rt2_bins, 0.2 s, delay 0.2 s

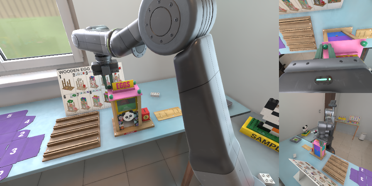R 581 239 1003, 0 0 -100, -1 -100 0, 17. Base. Camera 21 242 1303, 81 -22 -54, -29 -96 -3

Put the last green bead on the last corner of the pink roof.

0 128 128 128 128 128 128 191 128 128 128
